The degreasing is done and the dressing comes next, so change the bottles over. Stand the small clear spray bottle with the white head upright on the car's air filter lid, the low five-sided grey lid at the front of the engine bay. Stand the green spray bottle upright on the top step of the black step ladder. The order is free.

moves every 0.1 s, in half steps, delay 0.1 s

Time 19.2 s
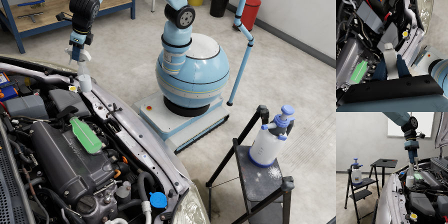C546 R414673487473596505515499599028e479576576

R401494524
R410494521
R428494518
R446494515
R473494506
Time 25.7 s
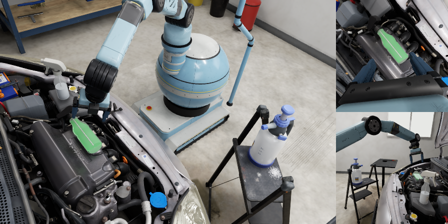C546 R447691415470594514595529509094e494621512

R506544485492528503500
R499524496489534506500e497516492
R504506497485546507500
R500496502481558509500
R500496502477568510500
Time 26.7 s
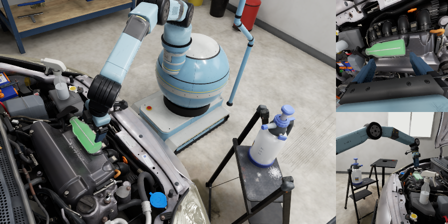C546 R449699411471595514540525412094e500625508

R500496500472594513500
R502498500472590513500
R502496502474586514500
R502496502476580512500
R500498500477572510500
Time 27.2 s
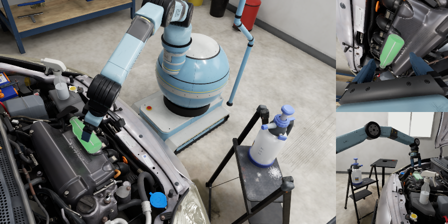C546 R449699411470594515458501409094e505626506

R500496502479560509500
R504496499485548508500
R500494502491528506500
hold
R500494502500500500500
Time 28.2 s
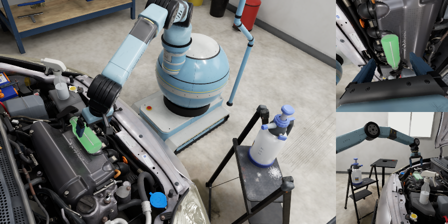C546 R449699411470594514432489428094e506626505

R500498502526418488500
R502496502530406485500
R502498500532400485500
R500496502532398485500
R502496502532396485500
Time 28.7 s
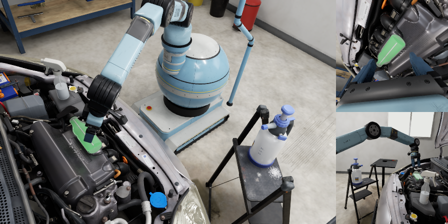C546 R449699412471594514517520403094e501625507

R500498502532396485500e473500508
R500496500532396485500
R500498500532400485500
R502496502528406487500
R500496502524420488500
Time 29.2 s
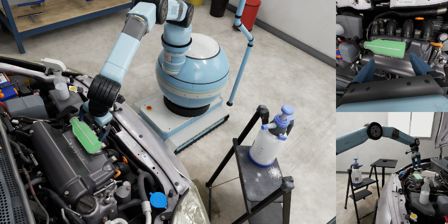C546 R449699411471595514584533457094e496625509

R500494502519434491500
R495498507508450489500
R487494518497464484500
R482492523491472483500
R483492523487472484500
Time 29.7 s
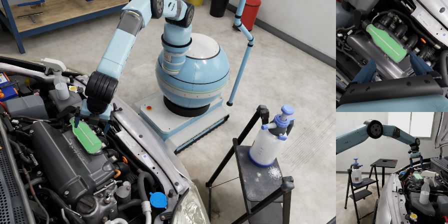C546 R446698414477597506597522509094e489619516

R482494525488470486500
R480494528488470486500
R482494525488472486500
R480494526486472486500
R484498525486470488500
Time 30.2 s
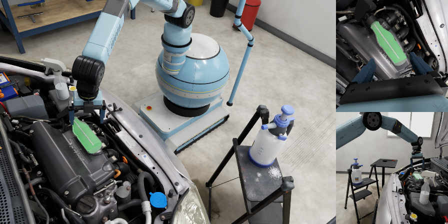C546 R441698421490599490593513533094e477609530

R484496525486470490500
R485498521484470490500
R483500521482472491500
R487498518484474490500
R490498516485476492500
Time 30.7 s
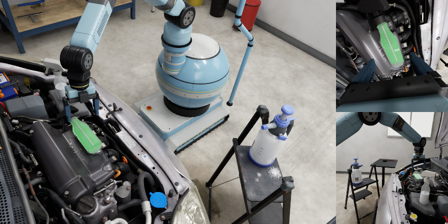C546 R437698426502597476584512554094e465606543

R494500511487480496500
R495500509491486497500
R498498502495492497500
hold
hold
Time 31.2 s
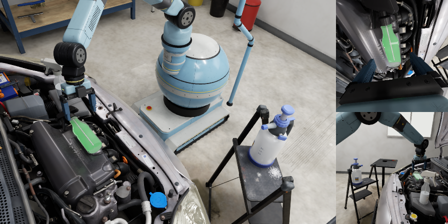C546 R435699428509594469576514564094e459607548

R502498502
R502500502
R503514495
R504534489
R505552483
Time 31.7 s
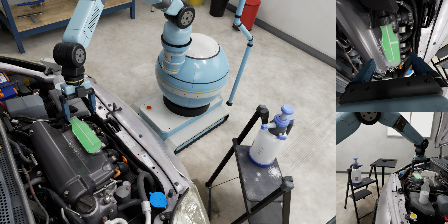C546 R436701427509595469576513564094e459609546

R507558481
R507560481
R505554481
R505546483
R506538487
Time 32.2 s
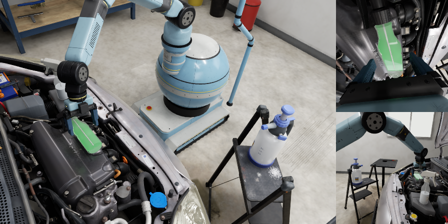C546 R437718422509595469576513564094e457618539

R505528491
R505520493
R502510498
hold
hold
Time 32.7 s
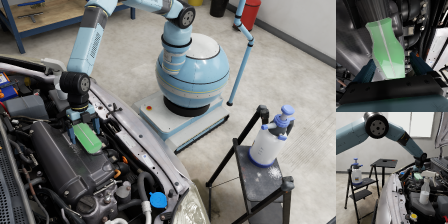C546 R438724420509595469576513564094e457621536

R502496500
R502496500498500500460
R500496500498500500460
R500496502500500500460
R502496502500500500460
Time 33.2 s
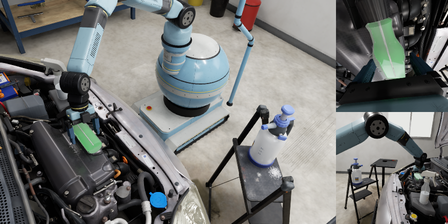C546 R438724420509594468576514564083e457621537

R502496500500500500460
R500496500500500500460
R502498502500500500460
R500498502500500502490
R500496502500500502490
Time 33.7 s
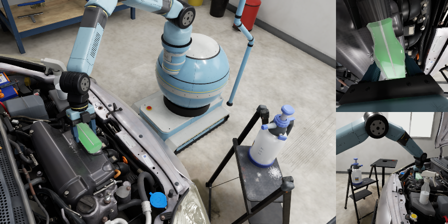C546 R438723420509594468576514563062e457621537

R500480502500500500490e495496507
R501458504500500500490
R503432506
R508414509
R506414513
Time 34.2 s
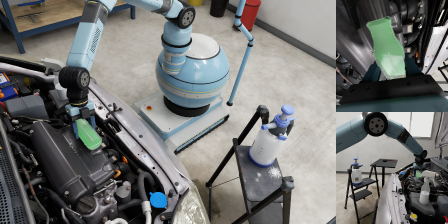C546 R438714421509594468576514563061e458615540

R506428513
R506458509
R503482504
hold
hold
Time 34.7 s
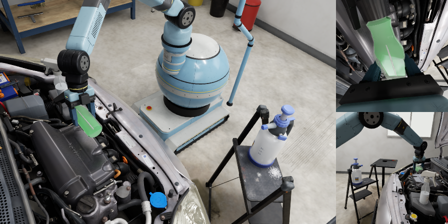C546 R439702423509595469576514563061e460610543

R527494506
R557490513502502500500
R582486521504506501500
R594486527508510501500
R604484530514516500500
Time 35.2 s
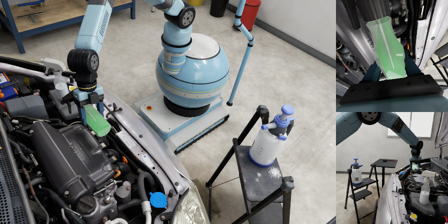C546 R452701426508595470578513561061e468601544

R603484534518522501500
R601486534522526500500
R593486534524528498500
R584488531526528498500
R576488528524530498500
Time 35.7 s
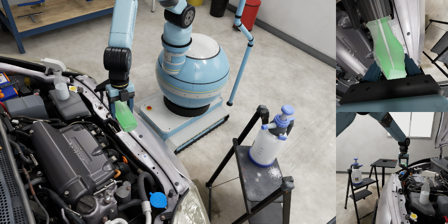C546 R478699434504599487590502544061e487592541

R571490525524530496500
R569490523524530496500
R568492521524530496500
R570492519523530494500
R568492519521530493500
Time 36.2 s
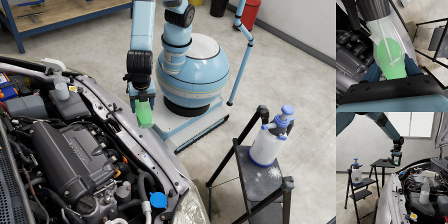C546 R497698440506599508598493516061e498591535

R570492517521530493500
R570492517521530493500
R571494515521530493500
R571496513521530493500
R571496511521532491500
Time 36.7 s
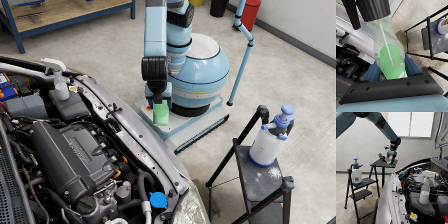C546 R516697444518595524598486485061e504594530

R573496510520532489500
R572496508520530489500
R574498504520530489500
R572498505520530489500e501518484
R572500505518530487500
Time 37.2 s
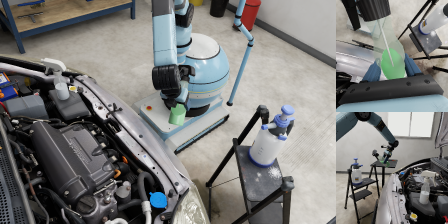C546 R537697446537586535586482452061e507598525

R571500503518532487500
R573502500518532487500
R575502498518530485500
R572504494516530485500
R570504493516532485500
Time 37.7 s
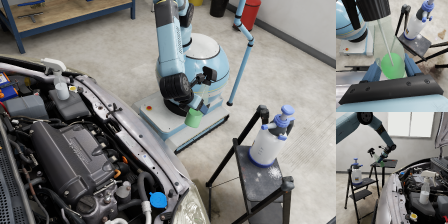C546 R557699445558574535566483427061e508602521

R570506493516532483500
R569508491516532483500
R569510489516530483500
R569512487514530484500
R566514485513532482500
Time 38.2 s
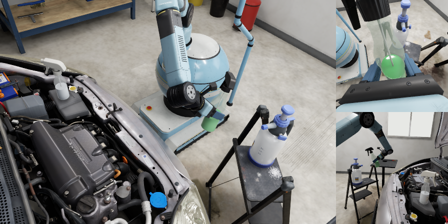C546 R574702443575560527543487411061e507606517

R566514481513532482500
R564520480511532482500
R565524475511532482500
R564532471509534482500
R566538467507534483500
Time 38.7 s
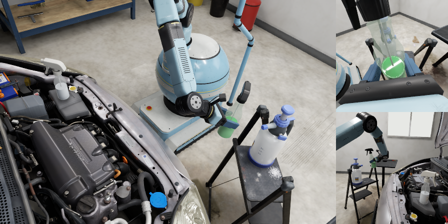C546 R592708437589544509513493401061e506615512

R567546465508534485500
R569556460506536485500
R568566457504534487500
R566574457503532491500
R567578461499526496500
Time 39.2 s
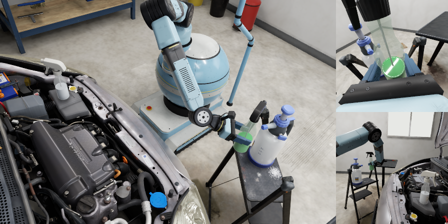C546 R612725425593531480479500402061e504635502

R563582465500522498500
R563586474500518500500
R564586480498516502500
R563586486498512502500
R561584488498508500500
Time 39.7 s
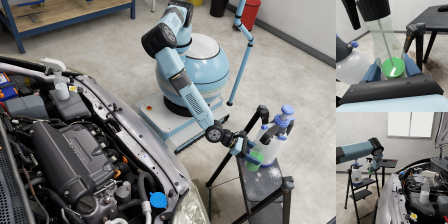C546 R627746418589531466465500406061e508662493

R554576495498506500500
R544568497
R535554500
R525542502
R512522500
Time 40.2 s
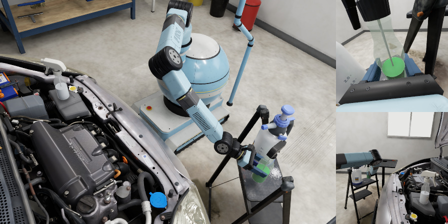C546 R639765417588531463461500408061e516680490

hold
hold
hold
hold
hold
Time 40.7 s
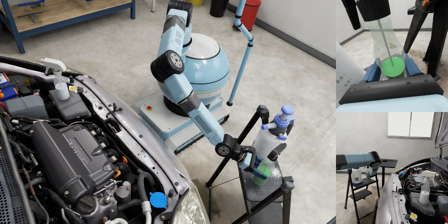C546 R640767417588531463461500408061e517681490

hold
hold
R498496500
hold
R500496500
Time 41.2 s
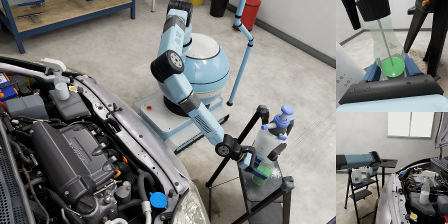C546 R640767417588531463461500408061e517681490

hold
R504502501
R511516502
R515526504
R514528502
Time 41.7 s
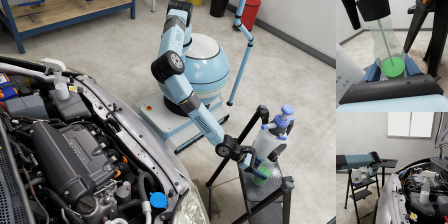C546 R641770417588531463461500408061e519684490

R510524500
R504522501
R500518502
R500512500
R500506500
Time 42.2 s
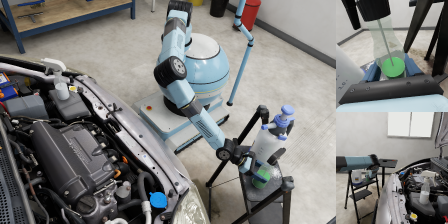C546 R643776417588531463461500408061e521689490

R500506502
R502506502500500500500
hold
hold
R503506504500500502534
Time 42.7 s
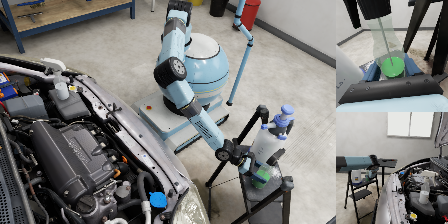C546 R643777416588530463461500408060e521690490

hold
hold
hold
hold
hold
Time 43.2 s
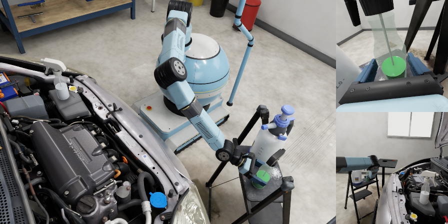C546 R643778417588531463461500408093e521690490

hold
hold
R491494506
R474488512
R452478518
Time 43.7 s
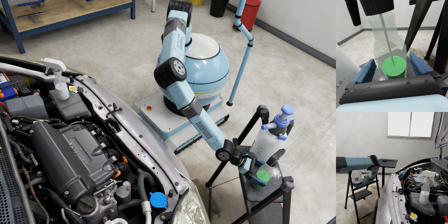C546 R640777418588531463461500408094e518689490

R437468526e435462509
R424458531
R420452533
R428448530
R441446526
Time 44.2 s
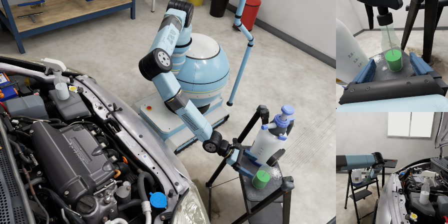C546 R623768425587531463461500408094e498677494

R457450519
R472458513
R485472508
R495486505
hold
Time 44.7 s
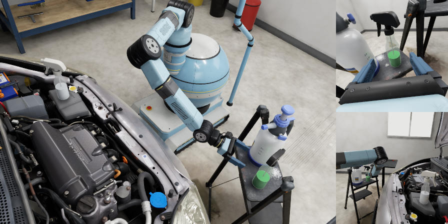C546 R614758429588531463461500408094e491669497

hold
hold
hold
hold
hold
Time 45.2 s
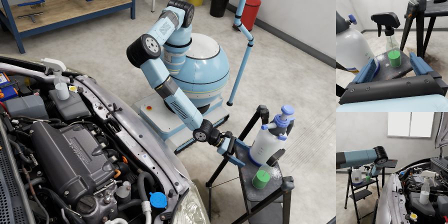C546 R614758429588531463461500408094e491669497

hold
hold
hold
hold
hold
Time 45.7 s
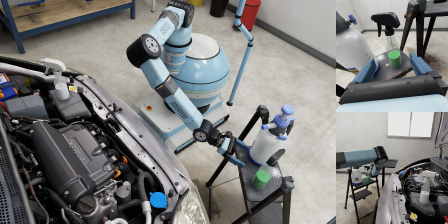C546 R614758429588531463461500408094e491669497

done
